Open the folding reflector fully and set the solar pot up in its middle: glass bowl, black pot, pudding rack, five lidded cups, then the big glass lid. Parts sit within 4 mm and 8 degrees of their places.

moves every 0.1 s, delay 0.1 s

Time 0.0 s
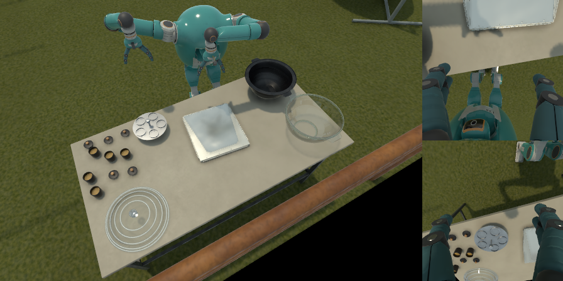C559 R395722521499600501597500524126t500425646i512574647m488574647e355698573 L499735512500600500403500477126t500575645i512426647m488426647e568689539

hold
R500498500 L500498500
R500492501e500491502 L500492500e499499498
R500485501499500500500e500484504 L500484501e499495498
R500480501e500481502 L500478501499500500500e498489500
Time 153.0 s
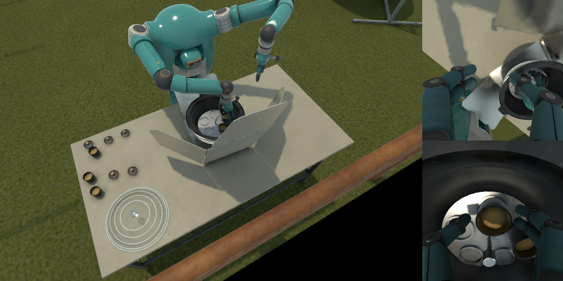C559 R520768452502600498554497416071t500455645i512544647m488544647e445694450 L562713481500600500470500405051t500535646i512467647m488466647e594658548

hold
R500495500
R500487500
R495474499500502500500
R487459497500505500500
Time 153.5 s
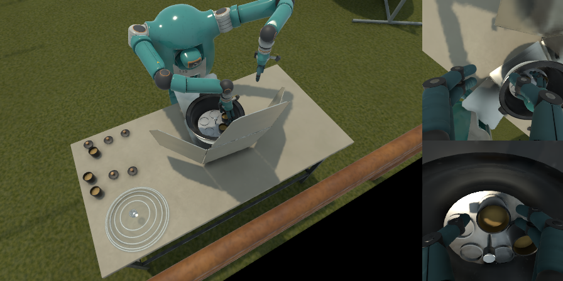C559 R520766452502600499554497416072t500455645i512544647m488544647e445692450 L562713481500600500470500405051t500535646i512467647m488466647e594658548

R471457493500511500500
R452468489500517499500
R441481486500522499500
R436488484500524499500
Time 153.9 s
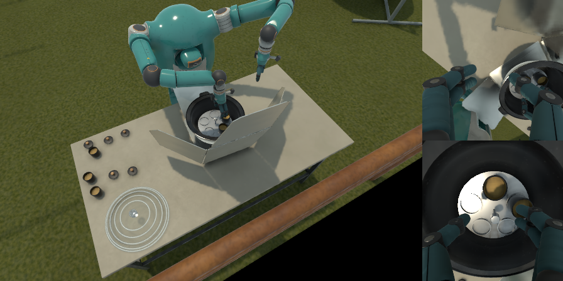C559 R507750449503600497539496408072t500455645i512544647m488544647e431682444 L562713481500600500470500405051t500535646i512467647m488466647e594658548

R435491484500524499500
R436492485500524500500e436488498
R436492484500524500500e437487504
R437493484501524499500e437490510
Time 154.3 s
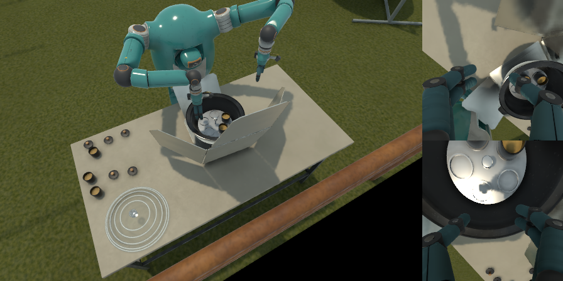C559 R479745442504600495503495400072t500455645i512544647m488544647e402677440 L562713481500600500470500405051t500535646i512467647m488466647e594658548

R436495484500524499500
R436497484500524499500
R436499484500524499500
R436502484500524500500
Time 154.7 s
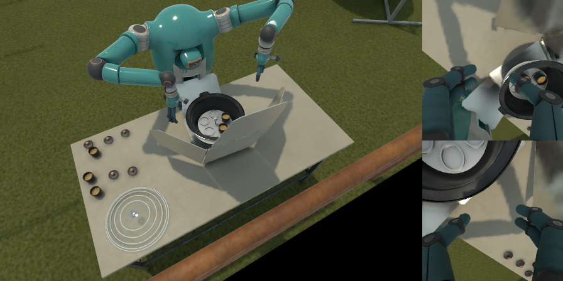C559 R450742435504600493467495406072t500455645i512544647m488544647e374673447 L562713481500600500470500405051t500535646i512467647m488466647e594658548

R436505484500524500500
R437507484500524499500e456492536
R437509483499524499500
R438511483499524499500
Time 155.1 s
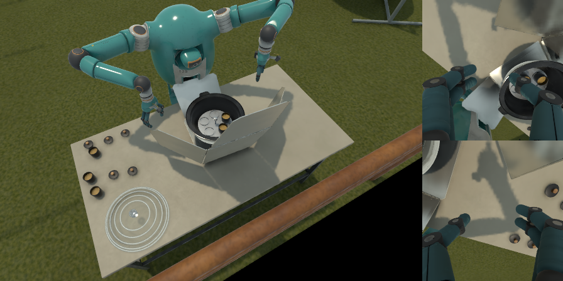C559 R422744429503600492435496424072t500455645i512544647m488544647e352671462 L562713481500600500470500405051t500535646i512467647m488466647e594658548

R438514484500524499500
R438516484499523499500
R439519484499523499500
R439521484499523499500
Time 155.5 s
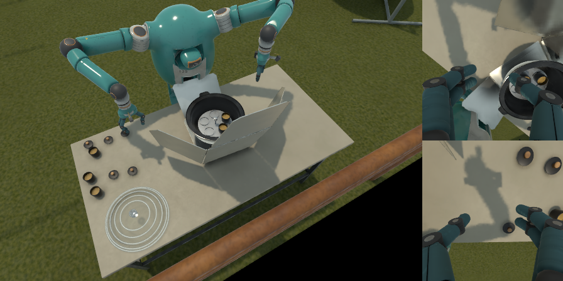C559 R394750422502599490412496453072t500455645i512544647m488544647e340669476 L562713481500600500470500405051t500535646i512467647m488466647e594658548

R440522484499523499500
R440522484500523499500
R440523484500523499500
R439523484499523499500
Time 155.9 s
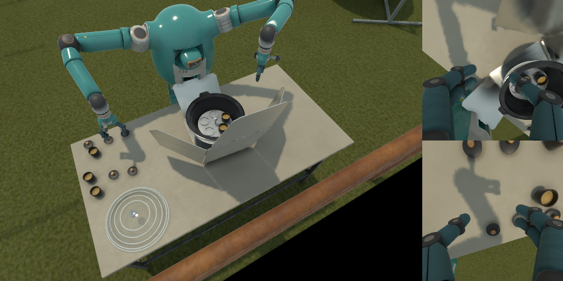C559 R366760416500599489401498486072t500455645i512544647m488544647e336669483 L562713481500600500470500405051t500535646i512467647m488466647e594658548

R441523485499522499500
R444522486499521499500
R455517488499517500500e503509489
R470511492499511500500
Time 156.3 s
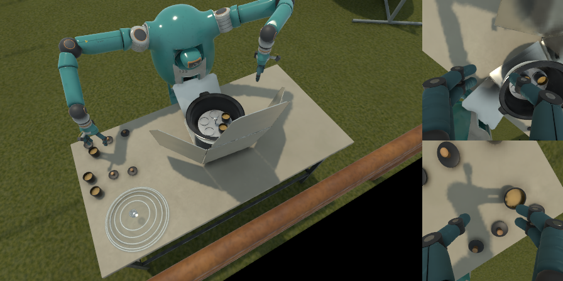C559 R337771409497599489403500524072t500455645i512544647m488544647e337675480 L562713481500600500470500405051t500535646i512467647m488466647e594658548

R484505494499506500500
R493504499
hold
hold
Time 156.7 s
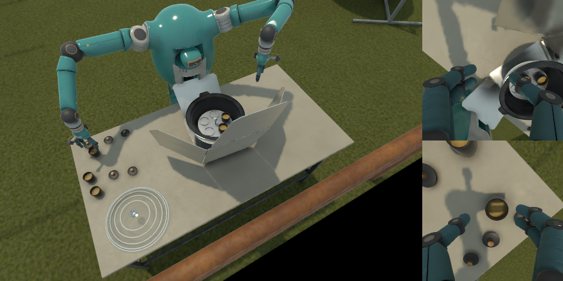C559 R331773407497599488405501531072t500455645i512544647m488544647e337676478 L562713481500600500470500405051t500535646i512467647m488466647e594658548

hold
R499510502t500505500i500495500m500495500
R498521504
R498529503t500505500i500495500m500495500
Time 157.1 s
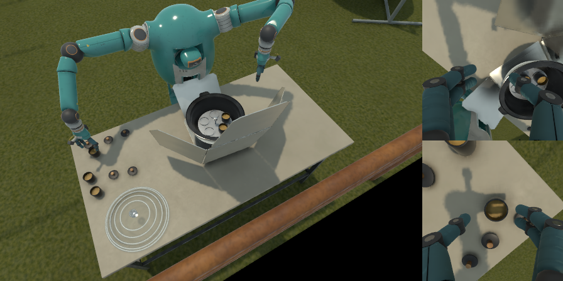C559 R331776408496599488405500531069t500457645i512543647m488543647e337676478 L562713481500600500470500405051t500535646i512467647m488466647e593658548

R499531501t500505500i500495500m500495500
R500526501t500505500i500495500m500495500
R500518500t500505500i500495500m500495500
R500509500t500505500i500495500m500495500
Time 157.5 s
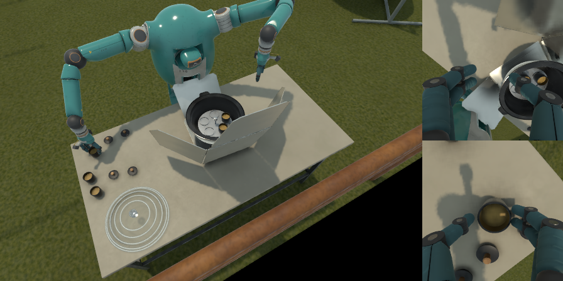C559 R330788409497599488405500531057t500463645i512537647m488537647e339683475 L562713481500600500470500405051t500535646i512467647m488466647e594658548

R501503500t500505500i500495500m500495500
Rt500505500i500495500m500495500
Rt500505500i500495500m500495500
Rt500505500i500499500m500495500
Rt500502500i500498500m500499500
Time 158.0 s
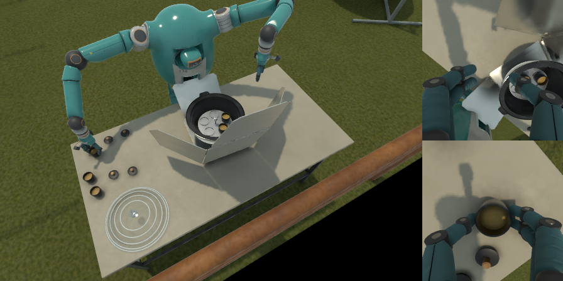C559 R331789409496599488405500531046t500468646i512532647m488531647e339684474 L562713481500600500470500405051t500535646i512467647m488466647e594658549

Rt500507498i500494499m500495499
Rt500512497i500490498m500491498
R500499500t500514496i500489497m500489497
R501493500t500514496i500488497m500489497
R503485500
R515475502500498500500
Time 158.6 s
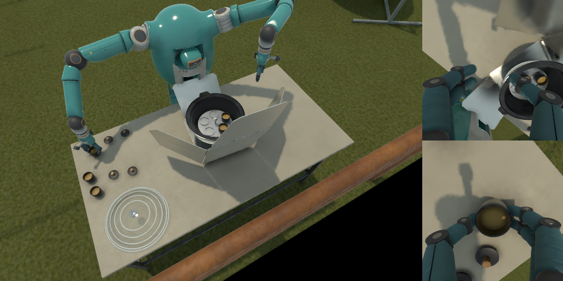C559 R331788409496599488405500531043t500470645i512531646m488530646e339683474 L562713481500600500470500405051t500535646i512467647m488466647e594658548

R529468505500496500500
R542465507500494500500
R550465508501493500500
R554466508501492500500
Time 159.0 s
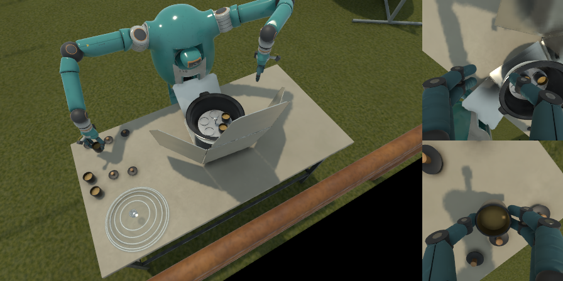C559 R342775411497599488403500526043t500470645i512531646m488530646e337675479 L562713481500600500470500405051t500535646i512467647m488466647e594658548

R554467509500492500500
R553466509500492500500
R553466509501492500500
R553467508501493499500
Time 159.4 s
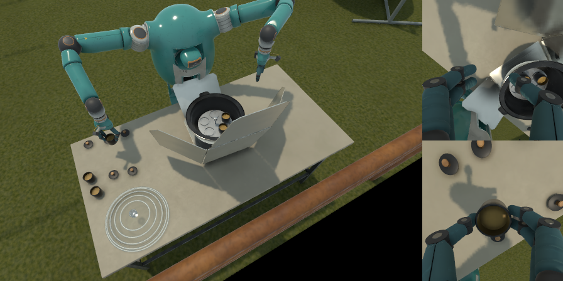C559 R366760414498599487401500514043t500470645i512531646m488530646e337670481 L562713481500600500470500405051t500535646i512467647m488466647e594658548

R554468508500492499500e509494488 Le501500500
R556470509500492500500
R557472509500492500500
R558479510501491500500
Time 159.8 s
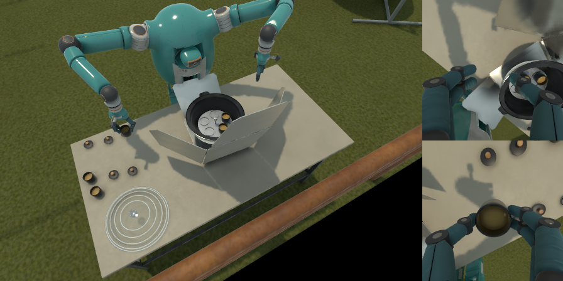C559 R390746417500599487400500502043t500470645i512531646m488530646e340668477 L562713481500600500470500405051t500535646i512467647m488466647e593658549

R559479509501491500500
R560483509501492500500e531497468
R561487510500492499500 Le499500501
R562491510500491499500
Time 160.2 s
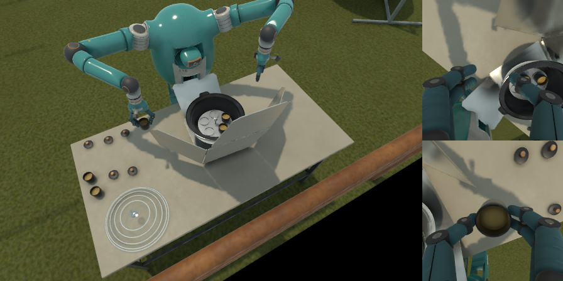C559 R417737420501599488401500489043t500470645i512531646m488530646e351668464 L562713481500600500470500405051t500535646i512467647m488466647e594658548

R562492509500491499500
R563500510501491500500
R564502509500491500500
R563504509500491500500
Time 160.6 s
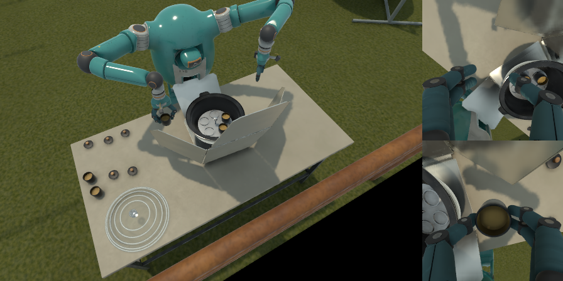C559 R448735425503599489403500474043t500470645i512531646m488530646e377670447 L562713481500600500470500405051t500535646i512467647m488466647e593658548

R562506509500491500500
R561507509500491499500e556505488
R559510509500491499500e555505493
R553518508499492499500
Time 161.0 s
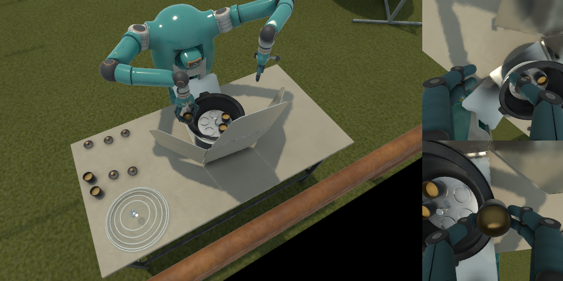C559 R476738429504599489408500461043t500470645i512531646m488530646e402672441 L562713481500600500470500405051t500535646i512467647m488466647e594658548

R545525507499494499500
R533534505500496499500
R522538503500497499500
R511539502
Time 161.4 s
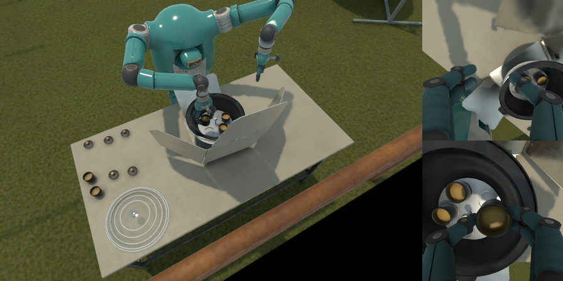C559 R493748431505599489411500454043t500470645i512531646m488530646e415678440 L562713481500600500470500405051t500535646i512467647m488466647e594658548

R504536500500499500500
R501527500
R501519500
R500509500
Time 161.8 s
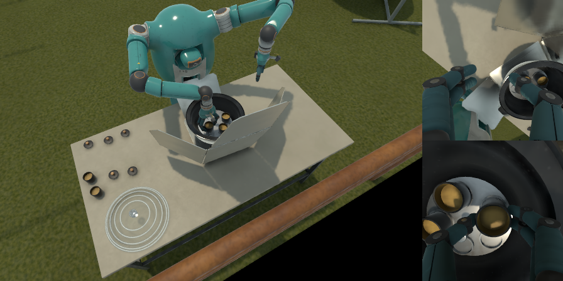C559 R496763431506599490412500452043t500470645i512531646m488530646e420688441 L562713481500600500470500405051t500535646i512467647m488466647e594658548

R499503500
hold
hold
R501501500
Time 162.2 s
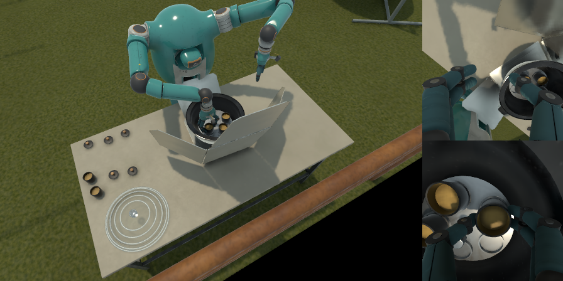C559 R496766431506599490412500452043t500470645i512531646m488530646e420689441 L562713481500600500470500405051t500535646i512467647m488466647e594658549

R501502500499500499500
R500504500
R500505500
R500505500
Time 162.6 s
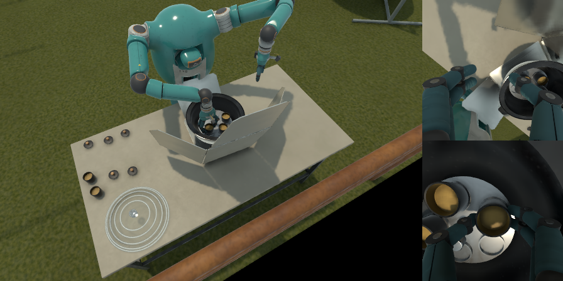C559 R496767431507599489412500452043t500470645i512531646m488530646e420690441 L562713481500600500470500405051t500535646i512467647m488466647e594658548

R500505500
hold
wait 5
R500500501
hold
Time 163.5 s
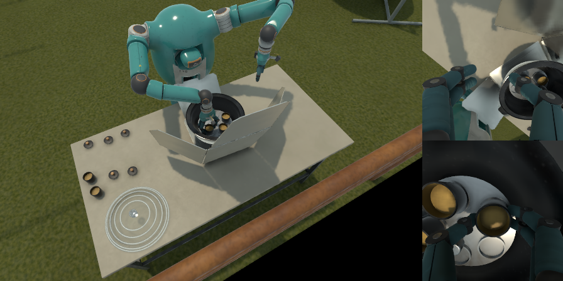C559 R496769431507599489412500452043t500470645i512531646m488530646e420691441 L562713481500600500470500405051t500535646i512467647m488466647e594658548

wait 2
R500501500t500507498i500494499m500495499
Rt500499500i500499500m500499500
Rt500499500i500502500m500501500
Rt500498500i500503500m500503500
Rt500497500i500504500m500504500
Rt500491500i500508500m500509500
Rt500487500i500511500m500512500
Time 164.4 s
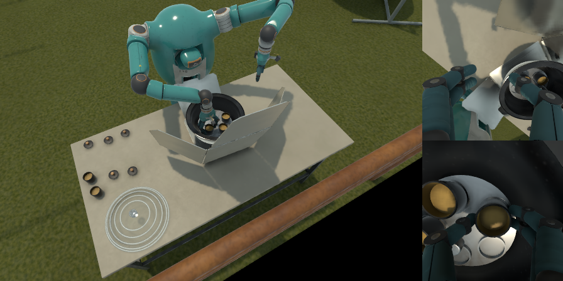C559 R496769432507599489412500452049t500467645i512534647m488533646e420691441 L562713481500600500470500405051t500535646i512467647m488466647e594658548

hold
Rt500494500
hold
hold
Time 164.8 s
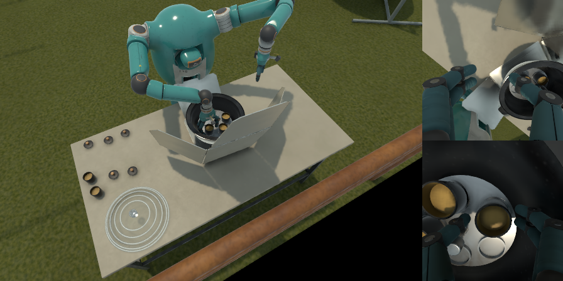C559 R496769432507599489412500452072t500455645i512544647m488544646e420691441 L562713481500600500470500405051t500535646i512467647m488466647e594658548

hold
R500495500
R500488500
R498474500
R494458500500501501500
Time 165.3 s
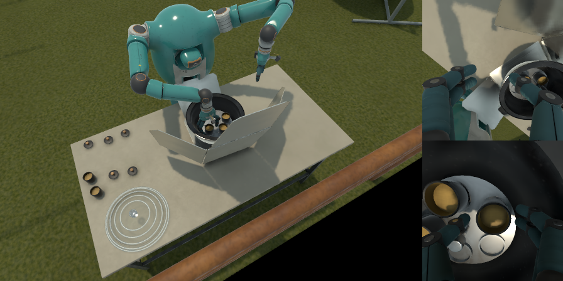C559 R496767432507599489412500452072t500455645i512544647m488544646e420690441 L562713481500600500470500405051t500535646i512467647m488466647e594658548

R484451499500503500500
R468454499500505500500
R452466499500507500500e454474500
R442483498499509500500
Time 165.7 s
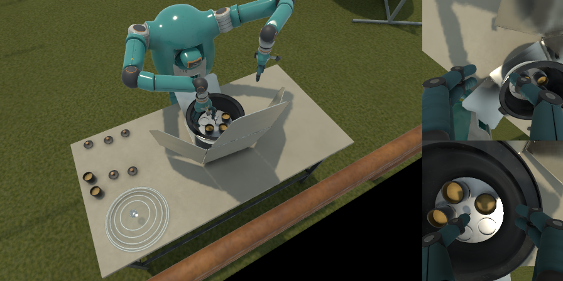C559 R486745431506599488410500457072t500455645i512544647m488544646e405675440 L562713481500600500470500405051t500535646i512467647m488466647e594658549

R437497498499510501500
R436503498500510501500
R437504498500510500500
R436505497499510500500
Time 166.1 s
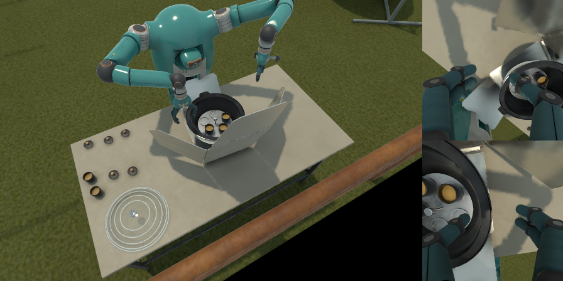C559 R462743431504599486405500469072t500455645i512544647m488544646e385673443 L562713481500600500470500405051t500535646i512467647m488466647e594658548

R436506496499510501500e446494526
R437507496500510501500e450493530
R437507495500510501500e452495534
R438508493499509500500e457494537
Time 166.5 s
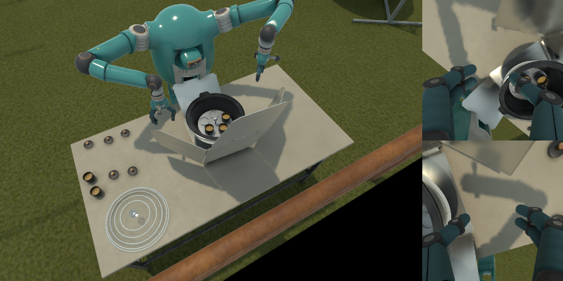C559 R433746430502599484401499485072t500455645i512544647m488544646e361671455 L562713481500600500470500405051t500535646i512467647m488466647e594658548

R438509491499510500500
R438511490499510500500
R439511488499510501500
R439512487499510501500
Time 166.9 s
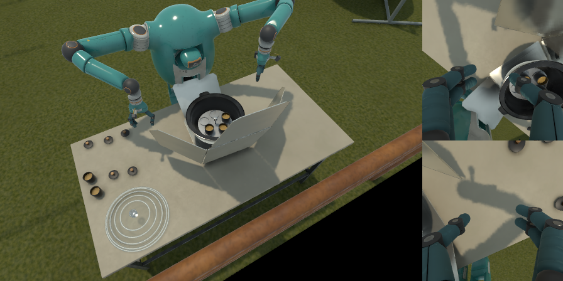C559 R405750426500598482400500499072t500455645i512544647m488544646e343669472 L562713481500600500470500405051t500535646i512467647m488466647e594658549

R439513486499510500500
R439514484498510500500
R441515483498510500500
R440517482499510501500
